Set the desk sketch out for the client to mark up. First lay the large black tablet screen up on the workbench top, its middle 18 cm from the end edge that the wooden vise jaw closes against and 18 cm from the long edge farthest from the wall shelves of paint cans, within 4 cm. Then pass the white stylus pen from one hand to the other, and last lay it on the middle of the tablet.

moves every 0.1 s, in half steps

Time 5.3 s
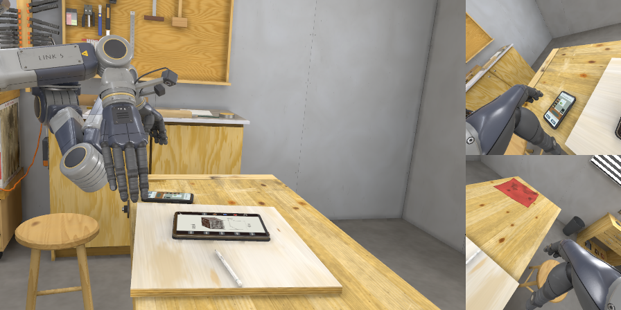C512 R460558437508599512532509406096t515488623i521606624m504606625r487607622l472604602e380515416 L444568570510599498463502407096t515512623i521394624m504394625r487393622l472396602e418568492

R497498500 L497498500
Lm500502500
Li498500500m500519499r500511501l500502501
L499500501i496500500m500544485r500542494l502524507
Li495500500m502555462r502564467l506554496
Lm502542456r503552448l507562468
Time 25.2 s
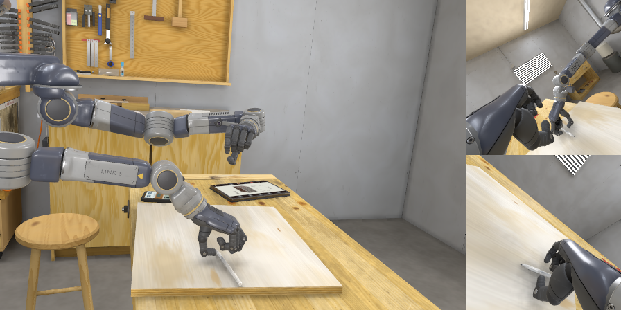C512 R502612476512599502598488518016t517525606i517569608m506544574r490540566l479539559e397554443 L502565523482575436519567572016t517475606i517431607m506457574r490460566l479461560e445557581

R497508500
R497508500
R494508500
R494506500
R496506498
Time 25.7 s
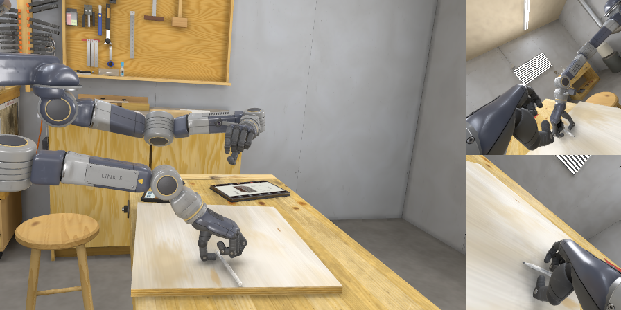C512 R502615476512599502598488518016t517525606i517569608m506544574r490540566l479539559e397555444 L502565523482575436519567572016t517475606i517431607m506457574r490460566l479461560e445557581

R496506498
R494508500
R494510500
R496498498t500500501
hold
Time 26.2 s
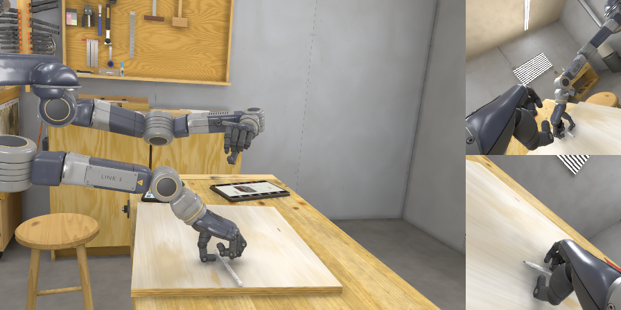C512 R502615476512599502598488518016t517526606i517569608m506544574r490540566l479539559e397556445 L501565523482575436519567572016t517475606i517431607m506457574r490460566l479461560e445557581

R497498500
hold
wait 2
Rt501505501i501495500
hold
Rt501504500i501495500
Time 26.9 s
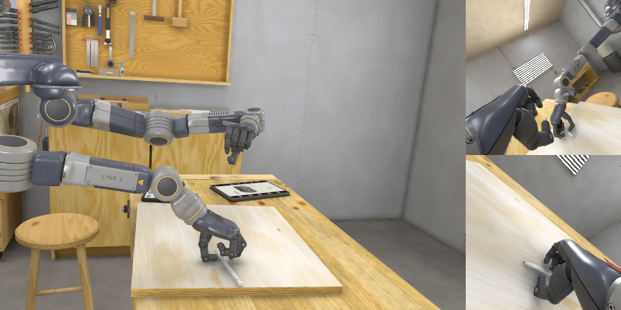C512 R502615476512599502598488518011t517529607i518566608m506544574r490540566l479539559e397556445 L501565523482575436519567572016t517475606i517431607m506457574r490460566l479461560e445557581

Ri500495500
Rt500501500i500495500
Rt500501500i500495500
Rt500503500i501494500
Rt500504500i501494500
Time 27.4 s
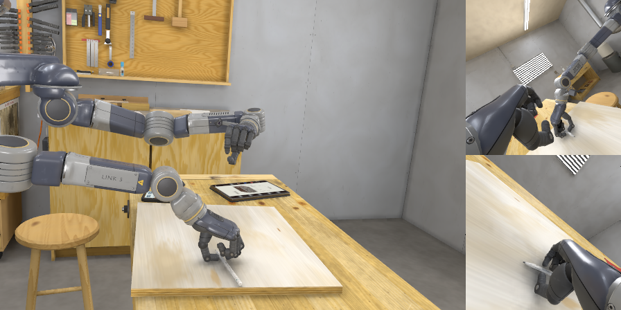C512 R502615476512599502598488518005t517531606i518559608m506544574r490540566l479539559e397556445 L502565523482575436519567572016t517475606i517431607m506457574r490460566l479461560e445557581

Rt500504500i501494500
Rt500504500i500494499
Rt500499500i500498499
Rt501503497i501495496m500500499r500500498l500500499
Rt501507495i502492494m500500497r500500497l500500497
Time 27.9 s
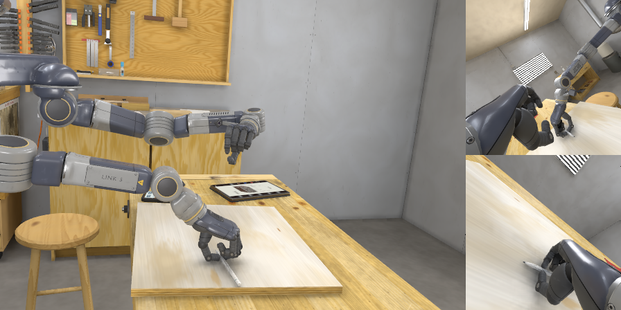C512 R503615476512599502598488518000t517534606i519554608m506544574r490540566l479539559e397556445 L502565523482575436519567572016t517475606i517431607m506457574r490460566l479461560e445557581

R494500500t501511494i502490493l501500497
Rt501509496m500500497r500500497
Rt500510496i501489494m500500497r500500497l501501498
R496498498m500500497l501500498
Rm500500497r500500497l500500498
